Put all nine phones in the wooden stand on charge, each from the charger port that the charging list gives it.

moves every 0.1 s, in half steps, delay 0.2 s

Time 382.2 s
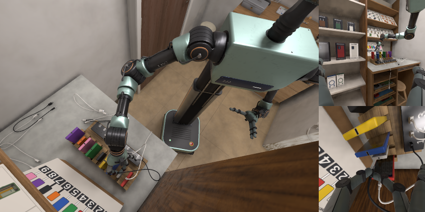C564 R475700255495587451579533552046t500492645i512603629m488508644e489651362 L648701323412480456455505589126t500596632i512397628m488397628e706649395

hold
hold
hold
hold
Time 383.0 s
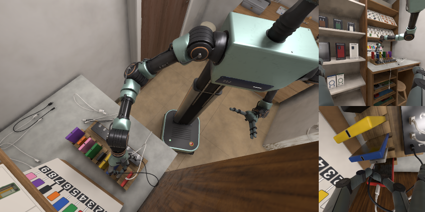C564 R475704255495588452579533552046t500492645i512603629m488508644e491653361 L648701323412480456455505589126t500596632i512397628m488397628e706649395

hold
hold
hold
hold
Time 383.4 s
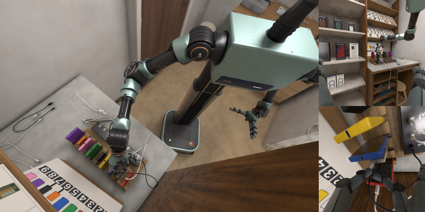C564 R475703255495588452579533552046t500492645i512603629m488508644e491653362 L648701323412480456455505589126t500596632i512397628m488397628e706649395

R501504502499500496500
R500512500499500493500
R500516500499500493500
R502514499499500493500
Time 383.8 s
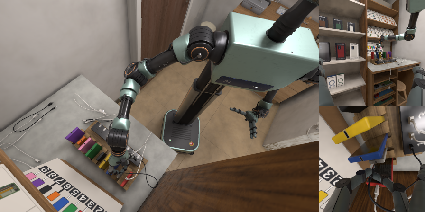C564 R476704255496588452579532552046t500492645i512603629m488508644e491653362 L648701323412480456455505589126t500596632i512397628m488397628e706649395

R501510502
R501506502
R501506502
R501506502
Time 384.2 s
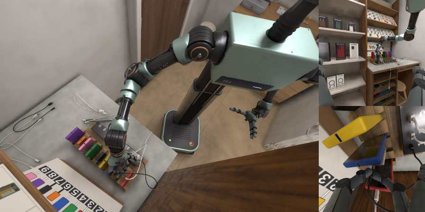C564 R475707255500588452580529552046t500492645i512603629m488508644e492654361 L648701323412480456455505589126t500596632i512397628m488397628e706649395

R501508502
R501508502
R501508502
R501510502
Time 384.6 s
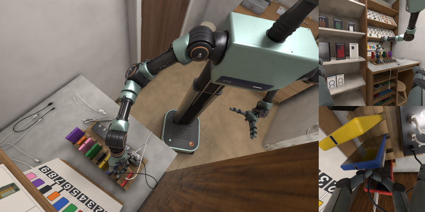C564 R475709255500588452580529552046t500492645i512603629m488507644e493655361 L648701323412480456455505589126t500596632i512397628m488397628e706649395

R501512502
R500512500
R498514501
R500516503
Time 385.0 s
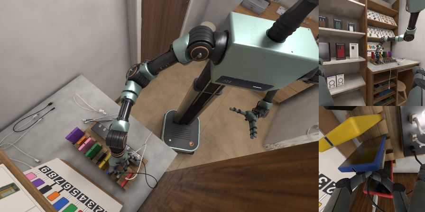C564 R476710255500587451580529552046t500492645i512603629m488507644e493656361 L648701323412480456455505589126t500596632i512397628m488397628e706649395

R501518502
R498520501
hold
R498512501
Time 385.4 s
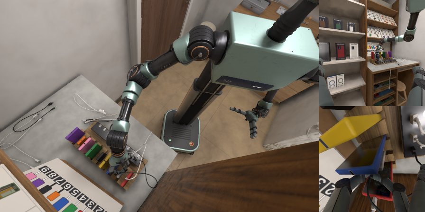C564 R476712255500587451580529552047t500491645i512603629m488507643e494656360 L648701324412480456455505589126t500596632i512397628m488397628e706649395

hold
hold
R498506501
R500502503
hold
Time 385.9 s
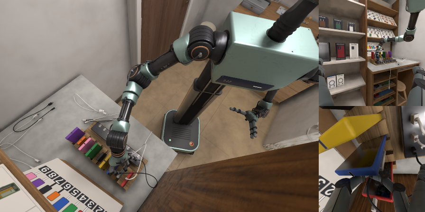C564 R476712255500587451580529552046t500491645i512603629m488507643e494657360 L648701324412480456455505589126t500596632i512397628m488397628e706649395

hold
hold
Rt500496500m500507501
Rt500493500m500509499
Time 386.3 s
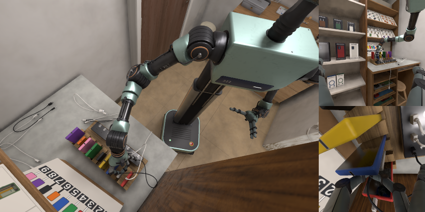C564 R476712255500587451580529552047t500491645i512603629m488507643e494656361 L648701323412480456455505589126t500596632i512397628m488397628e706649395

Rt500491499
R500500500t500494500m500509499
Rt500501500m500515502
Rt500504501m500518504
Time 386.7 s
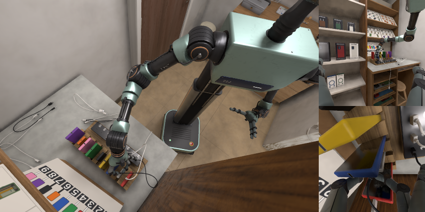C564 R476713255500588452580529552056t500485644i512603629m488513642e494656360 L648701323412480456455505589126t500596632i512397628m488397628e706649395

Rt500505500m500519504
Rt500503500m500517503
Rm500501502
Rm500492501
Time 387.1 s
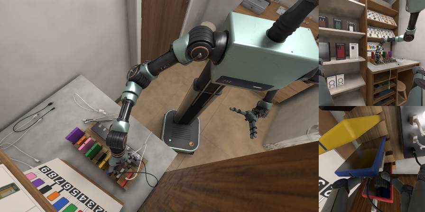C564 R475712255500588452580529552063t500486645i512603629m488529645e494656360 L648701323412480456455505589126t500596632i512397628m488397628e706649395

Rt500500501m500489501
Rm500492500
hold
hold
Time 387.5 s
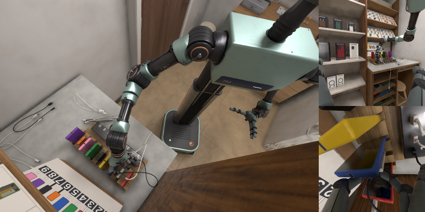C564 R475713255500588452580529552060t500487645i512603629m488526647e494656360 L648701323412480456455505589126t500596632i512397628m488397628e706649395

R496476508m500499500
R493450516
R493426526
R498414535501498502500
R516430554514494504500
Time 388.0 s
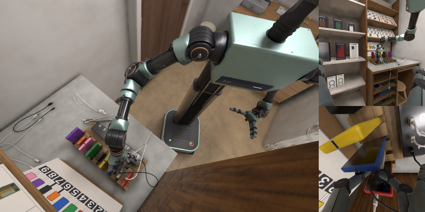C564 R475708257500588452580529552059t500487646i512603629m488523647e491653363 L648701323412480456455505589126t500596632i512397628m488397628e706649395

R533454571526488507500
R550478578532486504500
R564492574533490499500
R580490558528498490500
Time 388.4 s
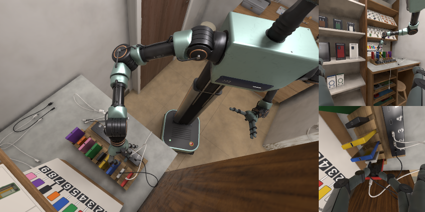C564 R476694266499591458578527556059t500487646i512603629m488523647e478633370 L647701323412480456455505589126t500596632i512397628m488397628e706649395

R589480538519506482500
R596470522512510474500
R597464510507514468500
R593460503504516468500
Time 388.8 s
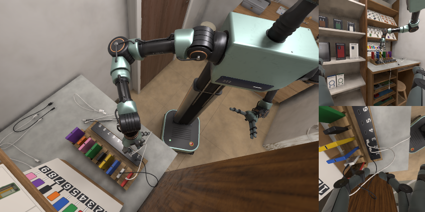C564 R494691281505598479577510563059t500487646i512603629m488523647e476627371 L648701323412480456455505589126t500596632i512397628m488397628e706649395

R595456502503516466500
R594452500503516466500
R591450500506514466500
R593448503507512465500
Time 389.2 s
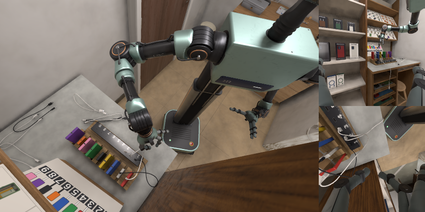C564 R515682282526595480583488554059t500487646i512603629m488523647e477631369 L648701323412480456455505589126t500596632i512397628m488397628e706649395

R589448507506510466500
R589446510507510465500
R588448512509506464500
R589452517509500464500
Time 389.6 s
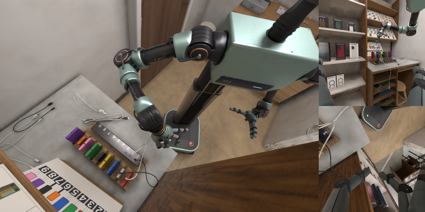C564 R535671283547586481582465545059t500487646i512603629m488523647e481639366 L648701323412480456455505589126t500596632i512397628m488397628e706649395

R590456521508496462500
R589460525506490464500
R588460531503486466500
R584458532500482469500
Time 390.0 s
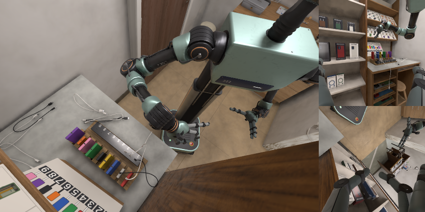C564 R553661286565574484573444540059t500487646i512603629m488523647e488650362 L648701323412480456455505589126t500596632i512397628m488397628e706649395

R578456534500480472500
R558462530498484478500
R541472521496488485500
R519486513499492493500
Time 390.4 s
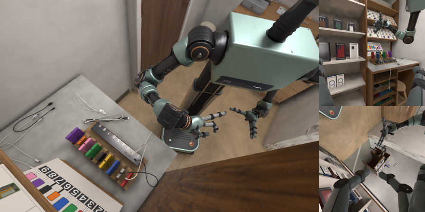C564 R574651293584554496549427547059t500487646i512603629m488523647e505665357 L648701323412480456455505589126t500596632i512397628m488397628e706649395

hold
R498500501500500500500
hold
hold
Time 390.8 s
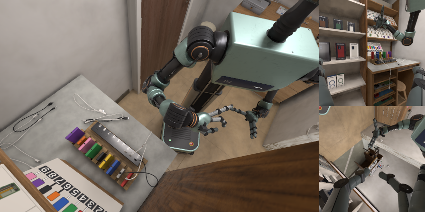C564 R580647296588548500541424551059t500487646i512603629m488523647e512669355 L648701323412480456455505589126t500596632i512397628m488397628e706649395

B499495499
B497486497
B494477494
B491468491
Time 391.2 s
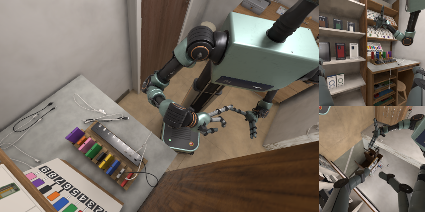C564 R580647296588548500541425551059t500487646i512603629m488523647e512669356 L648701323412480456455505589126t500596632i512397628m488397628e705649395

B489459489
B488451487
B486445486
B485441485
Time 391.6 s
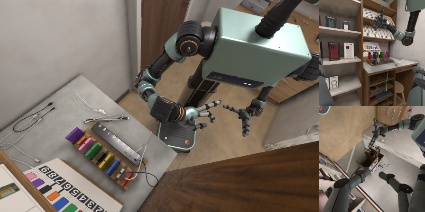C564 R565647302588548498543425550059t500487646i512603629m488523647e498669364 L634701328411480459457505590126t500596632i512397628m488397628e693649399

B484438484
B483436483
B482434482
R500498503 B482433482
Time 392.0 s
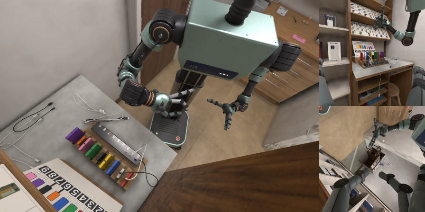C564 R537647315587548494545425548059t500487646i512603629m488523647e474669379 L607701337409480463461505592126t500596632i512397628m488397628e670649405

B483435483
B484439484
B485445486
B487450487
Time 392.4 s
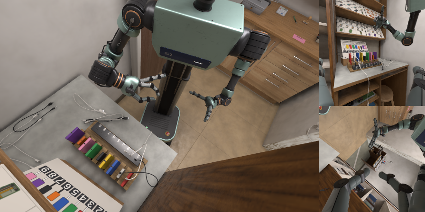C564 R507647331587548489547425545059t500487646i512603629m488523647e448669398 L578701350408480468466505594126t500596632i512397628m488397628e645649414

B489457489
B491465491
B493474493
B496484495
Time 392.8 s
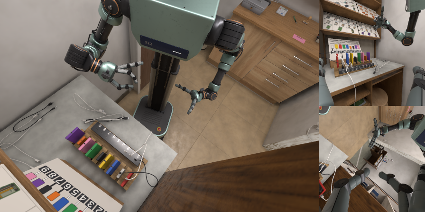C564 R486647344587548486549424544059t500487646i512603629m488523647e428669414 L558701359406480471469505595126t500596632i512397628m488397628e626649422

hold
hold
hold
hold
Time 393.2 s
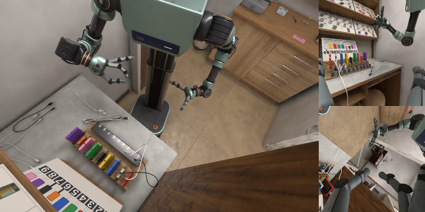C564 R476647351586548484550424543059t500487646i512603629m488523647e422670420 L548701365406480473471505596126t500596632i512397628m488397628e619649424

hold
hold
hold
hold
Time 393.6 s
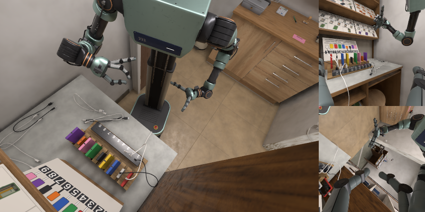C564 R478647349586548484550425543059t500487646i512603629m488523647e422669420 L550701364406480473471505596126t500596632i512397628m488397628e619649424

hold
R490518498511504504500
R476540496522510508500
R462562495535516510500
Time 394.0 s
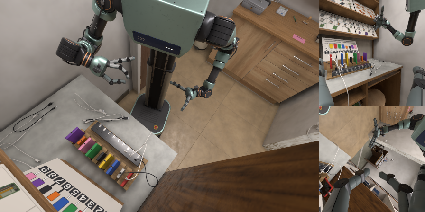C564 R477647350586548484550425543059t500487646i512603629m488523647e421669420 L549701364406480473471505596126t500596632i512397628m488397628e619649424

R452576496541520512500
R449584498546522511500
R449590498549526512500
R449590498549528512500
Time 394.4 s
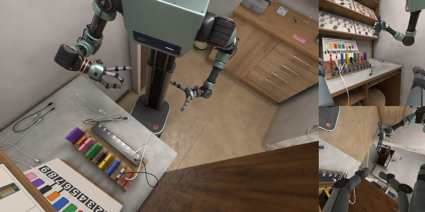C564 R470660349581557488558421518059t500487646i512603629m488523647e421669423 L549701364406480473471505596126t500596632i512397628m488397628e619649424

R448590499547530513500
R446592501547534513500
R447588502544534513500
R444586502541538515500
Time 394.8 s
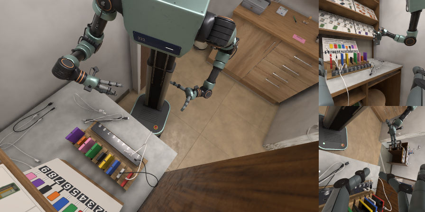C564 R458681348574567494564427476059t500487646i512603629m488523647e422670425 L549701364406480473471505596126t500596632i512397628m488397628e619649424

R443584500538540518500
R440584503537540519500
R437584503535540520500
R439582504531540521500
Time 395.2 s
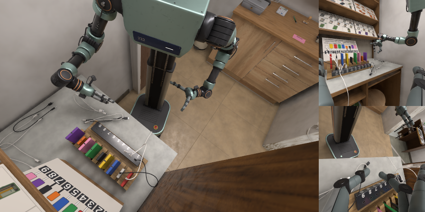C564 R445700349566575497558447438059t500487646i512603629m488523647e423670427 L549701364406480473471505596126t500596632i512397628m488397628e619649424

R438584507528540521500
R444582510524536519500
R454578510520528517500
R475564508512518514500
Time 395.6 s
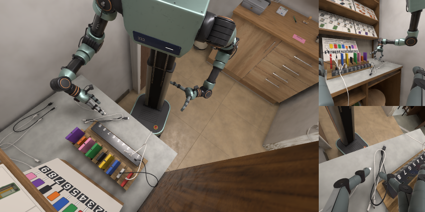C564 R431719350555584499540473413059t500487646i512603629m488523647e423670426 L549701364406480473471505596126t500596632i512397628m488397628e619649424

R492546506506510508500
R498524504
R501506502500500503500
hold
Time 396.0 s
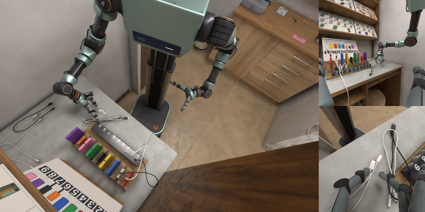C564 R425733351547588500528485405059t500487646i512603629m488523647e426672425 L549701364406480473471505596126t500596632i512397628m488397628e619649424

R501498502
Rt500504500m500508500
hold
hold
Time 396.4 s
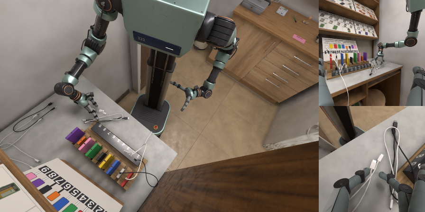C564 R425735352546589500528486405059t500487646i512603629m488523647e427672425 L549701364406480473471505596126t500596632i512397628m488397628e619649424

hold
hold
hold
hold
hold
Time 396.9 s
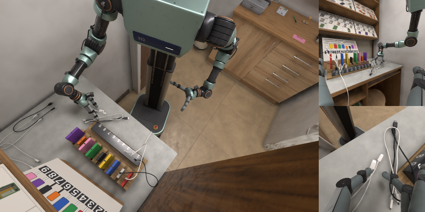C564 R425735352546589500528486405059t500491646i512603629m488531647e427672425 L549701364406480473471505596126t500596632i512397628m488397628e619649424

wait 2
R512512495498500504500
R522524489498498510500
R525526490497498513500
R521522491498500510500
R512518495498500504500
R503512497
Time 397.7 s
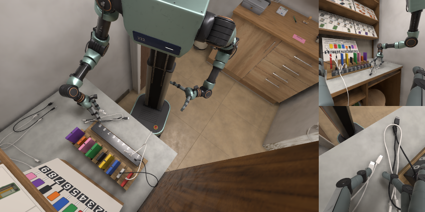C564 R428739350541591499530486406059t500491646i512603629m488531647e432674424 L549701364406480473471505596126t500596632i512397628m488397628e619649424

R498508494t500499500
R497506487t500498500
R496506480t500496501
R496506477t500495502
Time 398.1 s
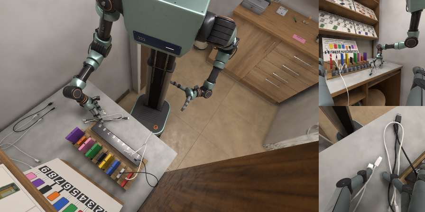C564 R430741349539592499530486406057t500493645i512603629m488531647e435675423 L549701364406480473471505596126t500596632i512397628m488397628e619649424

R498504478t500494503
R498496486t500494503i500502498
R495486497t500497502i500503497
R489478506t500501500
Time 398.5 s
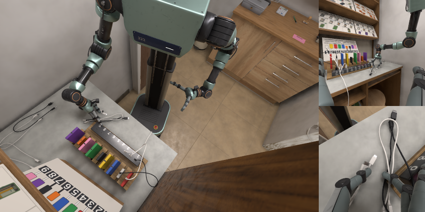C564 R429742345539592499530486406060t500491645i512604628m488531647e435675418 L549701364406480473471505596126t500596632i512397628m488397628e619649424

R483474514t500503499i500501498
R483474517t500504498i500498501
R486482512
Ri500502498
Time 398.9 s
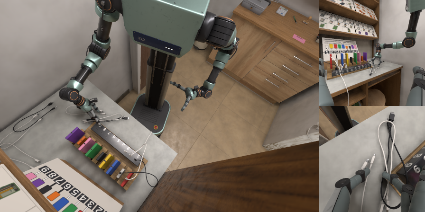C564 R427738345539592499530486406063t500488647i512606626m488531647e433675419 L549701364406480473471505596126t500596632i512397628m488397628e619649424

hold
Ri500504496
Rt500497500m500490500
Ri500502498m500489500
